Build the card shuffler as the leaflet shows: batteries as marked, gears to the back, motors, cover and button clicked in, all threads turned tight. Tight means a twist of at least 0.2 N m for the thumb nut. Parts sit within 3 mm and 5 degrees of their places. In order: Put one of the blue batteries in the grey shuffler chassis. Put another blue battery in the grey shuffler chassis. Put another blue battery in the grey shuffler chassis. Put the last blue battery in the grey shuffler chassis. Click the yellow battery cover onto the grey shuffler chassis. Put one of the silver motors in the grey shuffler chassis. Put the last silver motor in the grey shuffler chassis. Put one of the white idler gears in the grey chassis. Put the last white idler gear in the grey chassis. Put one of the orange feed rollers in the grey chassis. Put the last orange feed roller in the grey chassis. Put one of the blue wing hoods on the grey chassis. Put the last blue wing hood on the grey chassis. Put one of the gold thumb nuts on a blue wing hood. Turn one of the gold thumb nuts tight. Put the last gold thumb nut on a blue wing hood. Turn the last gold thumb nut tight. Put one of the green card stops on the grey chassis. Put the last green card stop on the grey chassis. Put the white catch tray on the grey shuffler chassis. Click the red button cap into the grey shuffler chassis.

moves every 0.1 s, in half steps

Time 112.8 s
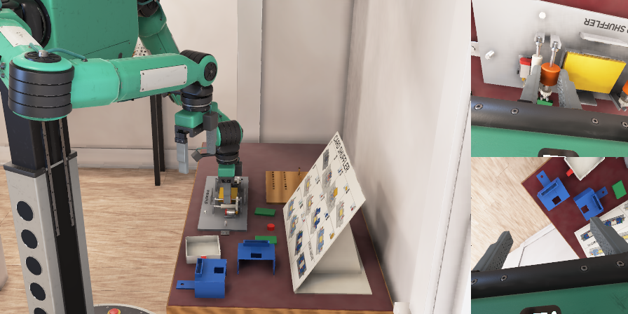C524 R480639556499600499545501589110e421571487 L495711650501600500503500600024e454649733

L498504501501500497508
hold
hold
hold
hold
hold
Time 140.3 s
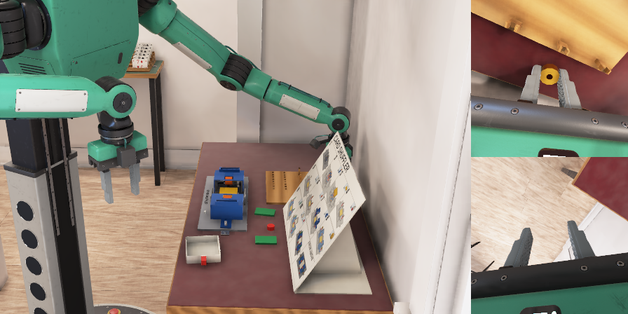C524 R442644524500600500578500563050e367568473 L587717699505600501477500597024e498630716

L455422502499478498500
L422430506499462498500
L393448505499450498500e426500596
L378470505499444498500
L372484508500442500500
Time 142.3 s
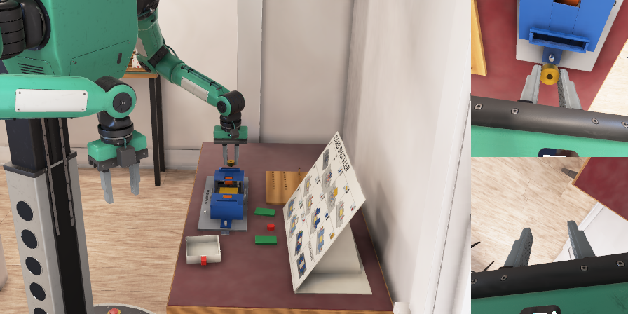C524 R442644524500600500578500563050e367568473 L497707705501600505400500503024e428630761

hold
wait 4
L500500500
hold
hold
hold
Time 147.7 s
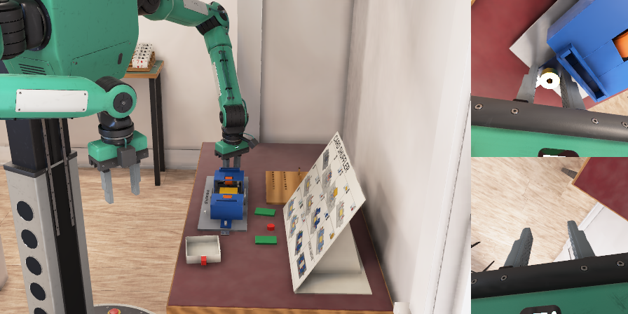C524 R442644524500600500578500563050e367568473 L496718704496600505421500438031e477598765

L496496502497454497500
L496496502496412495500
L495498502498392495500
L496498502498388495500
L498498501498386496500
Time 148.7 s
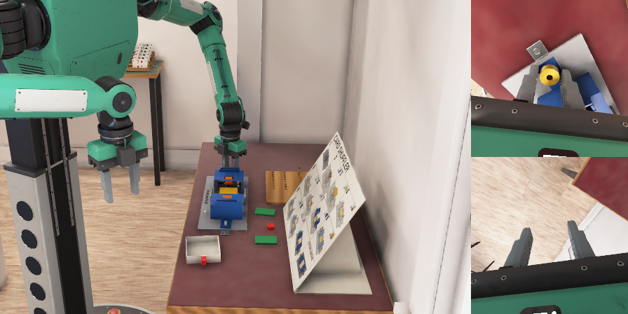C524 R442644524500600500578500563050e367568473 L496717704500600500578500438031e471599768

L498498501500388500500
L498498501500386500500e476518504
L498500501500386500500
L498500501500386500500
L500498500500386500500
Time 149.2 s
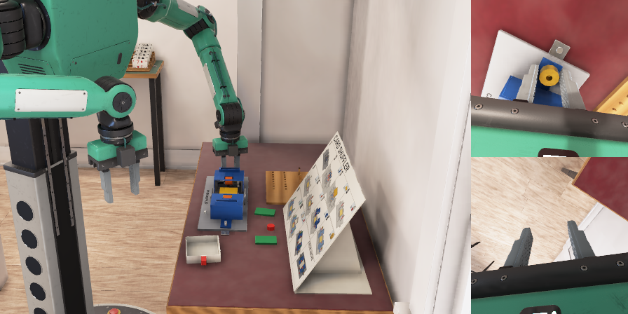C524 R442644524500600500578500563050e367568473 L496717704500600500593500537031e465603770

L497498499500388500500
L498498501500388500500
L498500501500386500500
L498500501500386500500
L498500501500390500500
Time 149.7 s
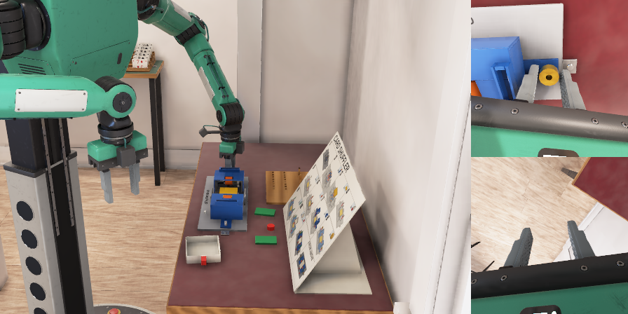C524 R442644524500600500578500563050e367568473 L496717704500600500514500599031e457609770

L498498501500406500500
L498498501499428498482
L498498501499460498500
L498500501500486500500
hold
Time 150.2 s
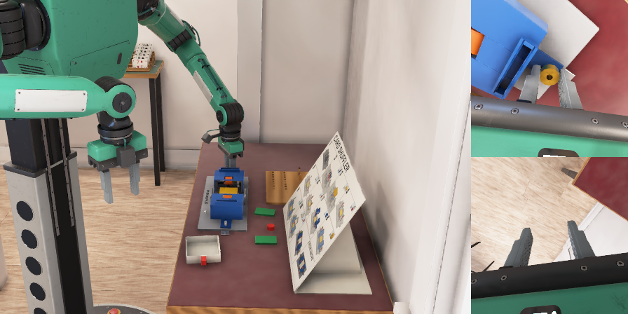C524 R442644524500600500578500563050e367568473 L496717704500600499460501592026e449614769

L499500503502506499500
L499500503502530499500
L499500503500558500500
L499500503500584500500
L498500501502604499500
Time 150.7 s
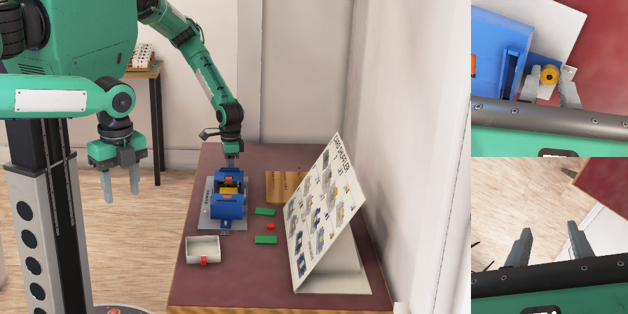C524 R442644524500600500578500563050e367568473 L496717704500600499497501600025e454610770

L498500501502614499500
L498500501500614500500
L498500501502614499500
L498500501502614499500
L498500501500612500500
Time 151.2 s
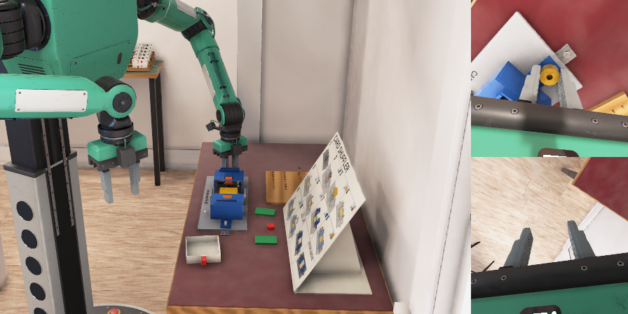C524 R442644524500600500578500563050e367568473 L496717704500600500585500552025e465604770

L498500501500612500500
L498500501502614499500
L498500501502614499500
L498500501500614500500
L498500501500614500500
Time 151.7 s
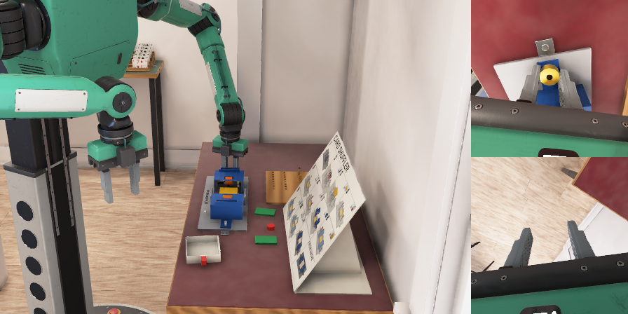C524 R442644524500600500578500563050e367568473 L496717704499600500588500453025e471600768

L498500501499614498500
L498500501499614498500
L498500501500614500500
L498498501500614500500
L500498500499612498500
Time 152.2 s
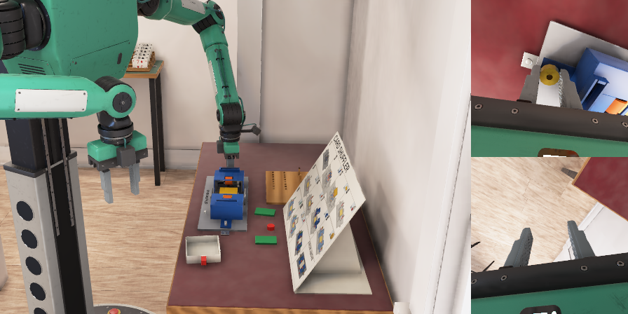C524 R442644524500600500578500563050e367568473 L496717704500600500502500400025e474597767

L500498500500614500500
L500498500500612500500
L500498500499604498500
L500498500499568498500
L500498500500526500500
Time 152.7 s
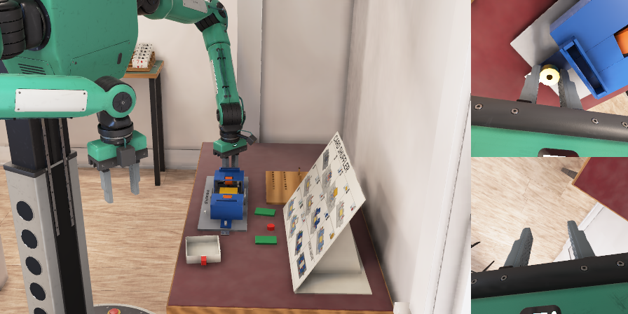C524 R442644524500600500578500563050e367568473 L496717704500600500423500437025e477596766

hold
hold
L500498500499500498510
L500498500499500498505
hold
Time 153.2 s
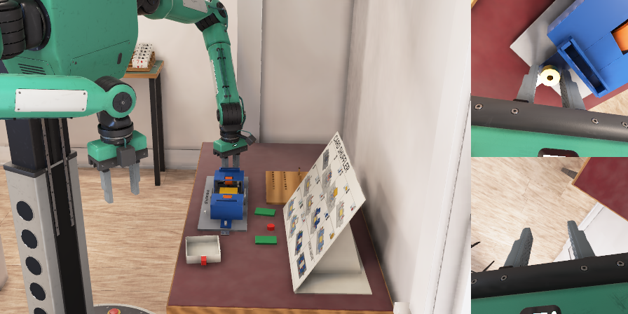C524 R442644524500600500578500563050e367568473 L496717704500600500421500439030e477596766

hold
L496500502500492500500
L496500502500452500500
L498498501500410500500
L498498501500390500500
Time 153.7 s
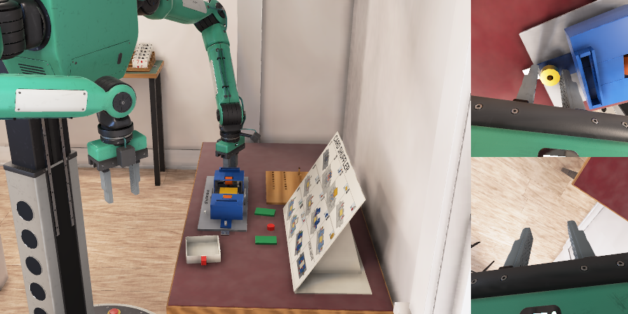C524 R442644524500600500578500563050e367568473 L496717705500600500455500411030e476596767

L498498501500388500500
L497500499500386500500
L497500499500388500500
L497498499500386500500
L498498501500388500500
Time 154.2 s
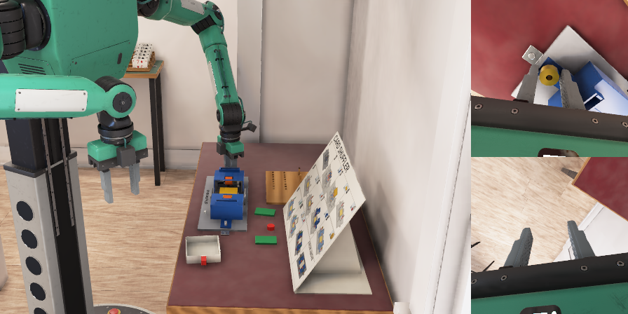C524 R442644524500600500578500563050e367568473 L496717704500600500555500417030e473598768

L496498502500386500500
L498500501500388500500e478514505
L497500499500388500500
L498500501500388500500
L498498501499386498500
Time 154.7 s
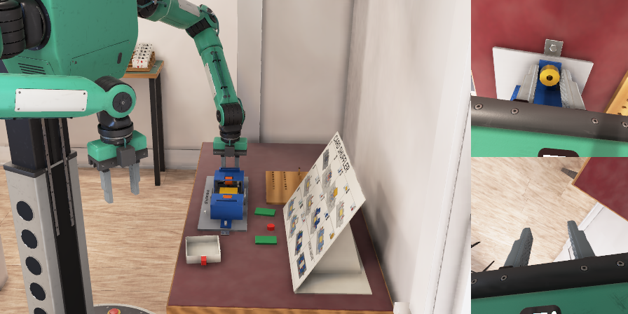C524 R442644524500600500578500563050e367568473 L496717704500600500600500506030e468602769

L498498501500388500500
L497498499500386500500
L498498501500388500500
L498498501500386500500
L498500501500386500500
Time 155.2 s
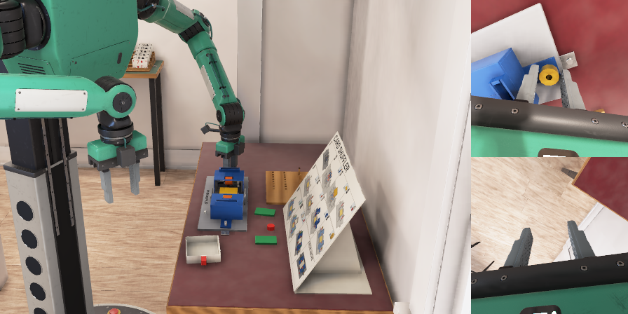C524 R442644524500600500578500563050e367568473 L496717704500600500545500589030e461606770

L498500501500388500500
L498500501500388500500
L498498501500406500500
L498498501500428500482
L498498501501458497500
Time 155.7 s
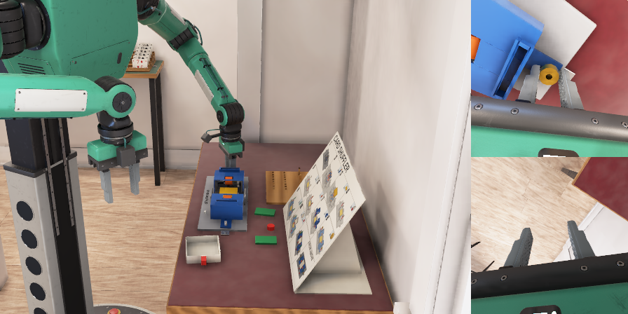C524 R442644524500600500578500563050e367568473 L496717704499600500463500593025e451613770

hold
hold
L497500503500506500500
L496500502500528500500
L496500502500556500500
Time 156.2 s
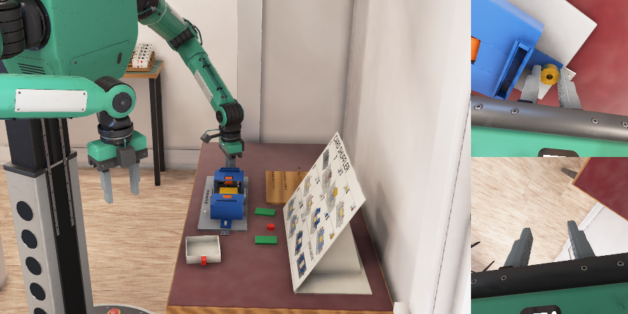C524 R442644524500600500578500563050e367568473 L496717704500600500473500596024e451613770

L498500501501586502500
L498500501501606502500
L496500502500614500500
L496500502500614500500
L496500502500614500500
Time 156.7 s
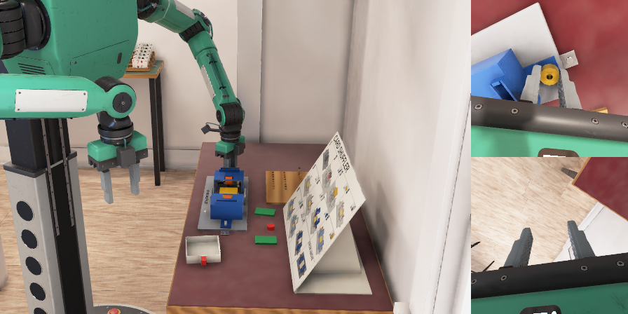C524 R442644524500600500578500563050e367568473 L496717704500600500565500576024e462606770

L496500502502614499500
L496500502502614499500
L498500501500614500500
L498500501502612499500
L499500503502612499500
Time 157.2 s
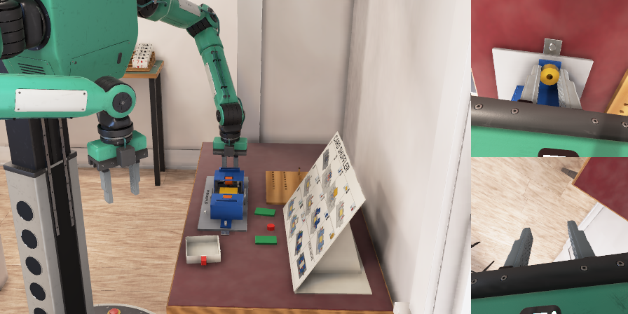C524 R442644524500600500578500563050e367568473 L496717704500600500598500482024e469601769

L499500503500614500500
L499500503500614500500
L499500503502612499500
L499500503500614500500
L499500503500612500500
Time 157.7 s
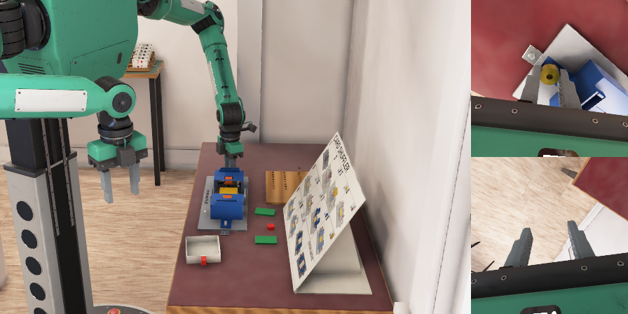C524 R442644524500600500578500563050e367568473 L496717704499600500533500406024e473598768

L501500502501614497500
L501500502499614498500
L501500502500614500500
L501500502502614499500
L500500500499606498500
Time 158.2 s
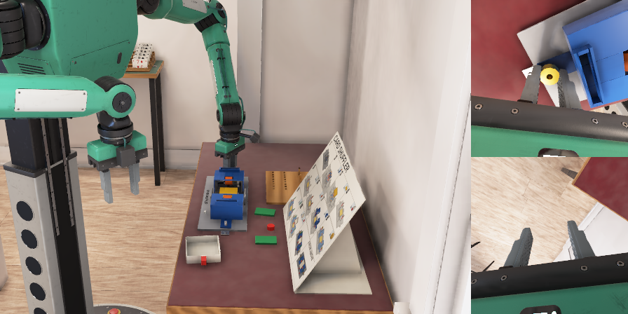C524 R442644524500600500578500563050e367568473 L496717705500600500435500424024e476596766

L500500500499568498500
L500500500500526500500
hold
hold
L500500500499498498510
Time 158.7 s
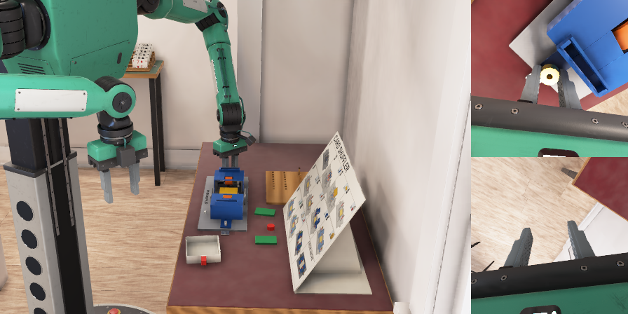C524 R442644524500600500578500563050e367568473 L496717705499600500421500438024e477596766

L500500500499498498507
hold
L500498500500500500500
L497498499500492500500
L497498499500454500500
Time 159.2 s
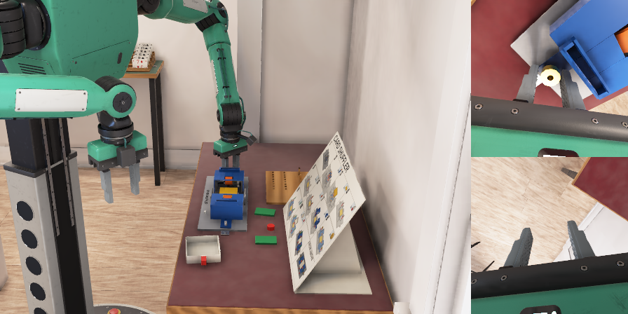C524 R442644524500600500578500563050e367568473 L496718704500600500425500433031e477596766

L497498499500412500500
L496498502500390500500
L496498502500386500500
L498500501500388500500
L498500501500386500500
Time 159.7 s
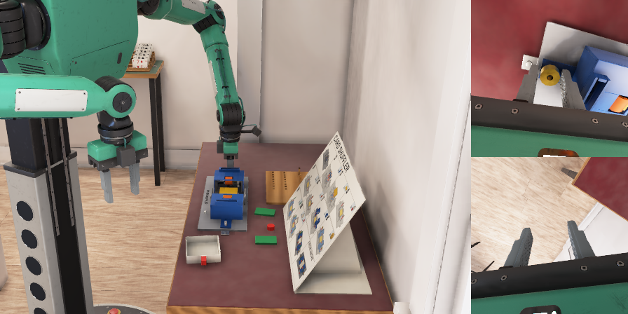C524 R442644524500600500578500563050e367568473 L496718705500600500516500401031e475597767

L497498499500386500500
L497498499500386500500
L497498499500388500500
L498498501500388500500e478516505
L500498500500386500500
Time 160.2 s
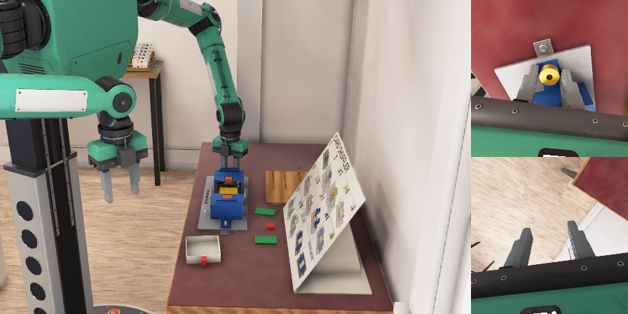C524 R442644524500600500578500563050e367568473 L496717704500600500593500464031e470600768

L498500501500386500500
L498500501500386500500
L498500501500388500500
L498498501500386500500
L498498501500386500500
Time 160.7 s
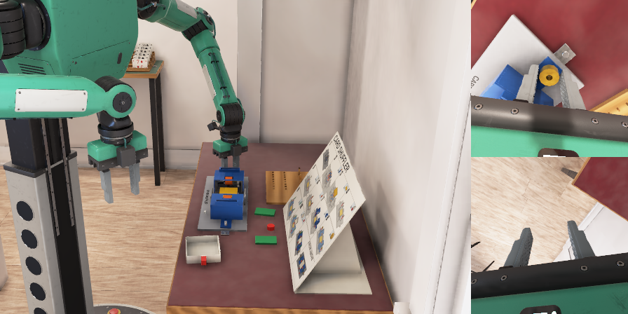C524 R442644524500600500578500563050e367568473 L496717704499600500577501564031e464604769

L498498501500388500500
L498500501500388500500
L498500501500386500500
L498500501502390499500
L498498501502406499500
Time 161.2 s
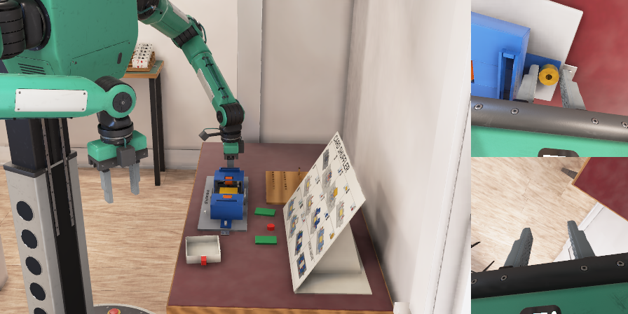C524 R442644524500600500578500563050e367568473 L496718704499600500485500599031e455611770

L498498501499426498482
L498498501499458498500
hold
hold
L497500503500506500500
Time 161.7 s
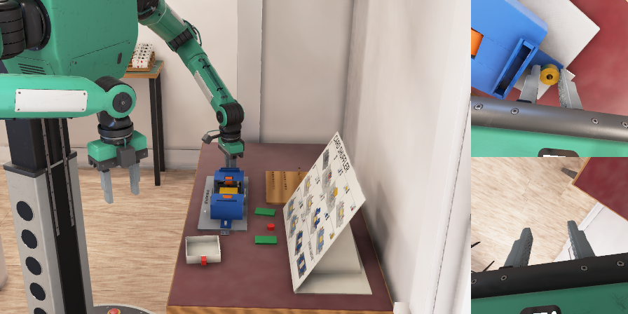C524 R442644524500600500578500563050e367568473 L496717704500600500461500592026e450614769

L496500502500528500500
L498500501500558500500
L498500501500586500500
L498500501500606500500
L498500501500612500500
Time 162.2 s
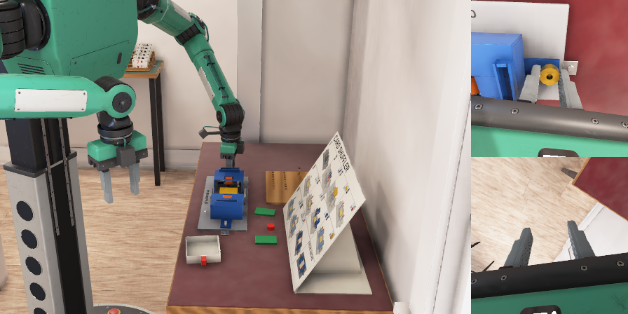C524 R442644524500600500578500563050e367568473 L496717704500600500528500596026e458609770

L496500502500614500500
L496500502500614500500
L496500502500614500500
L496500502500614500500
L498500501500614500500
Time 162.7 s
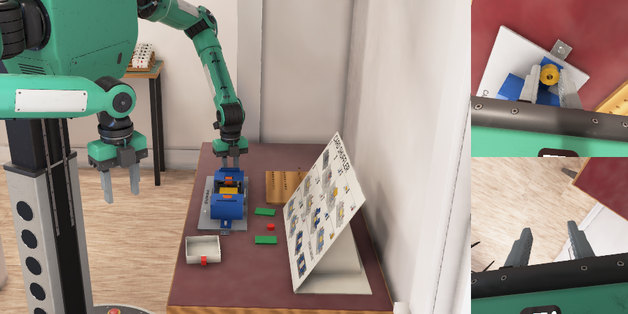C524 R442644524500600500578500563050e367568473 L496717704500600500597500524026e467603769

L498500501500612500500
L498500501500614500500
L499500503500614500500
L499500503499612498500
L499500503499614498500
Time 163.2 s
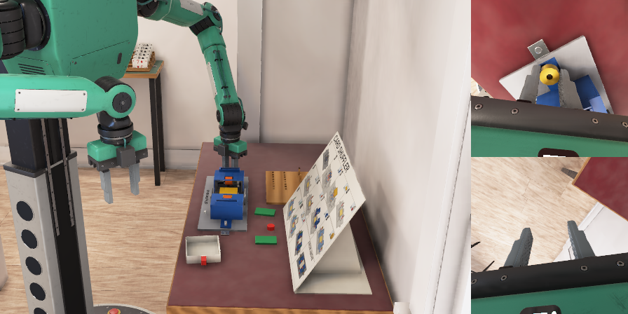C524 R442644524500600500578500563050e367568473 L496717704499600500569500427026e472599768

L499500503499614498500
L499500503499612498500
L501500502499612498500
L501500502499614498500
L501500502499614498500
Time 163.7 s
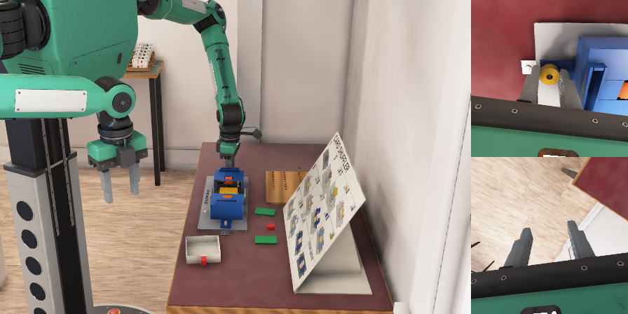C524 R442644524500600500578500563050e367568473 L496718704499600500471500404026e475597767

L500500500499612498500
L500500500499606498500
L500498500499568498500
L500498500500526500500
hold
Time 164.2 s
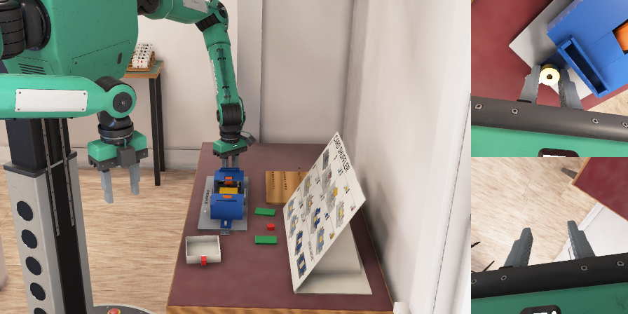C524 R442644524500600500578500563050e367568473 L496718705500600500421500438026e477596766

hold
L500498500500498500510
L500498500500500500505
L500500500500492500500
L498500501500452500500
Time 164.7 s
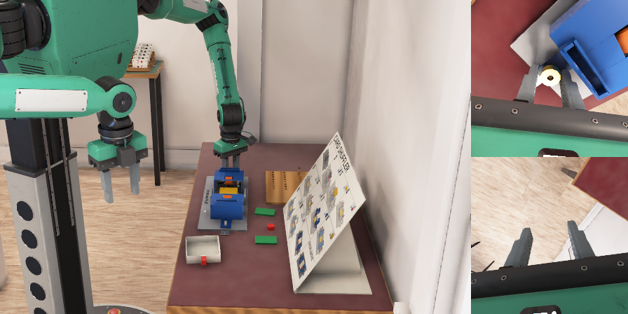C524 R442644524500600500578500563050e367568473 L496718705500600500425500433031e477596766

L496498500500412500500
L496498500500392500500
L498498501499386498500
L498500501500386500500
L497500499500388500500
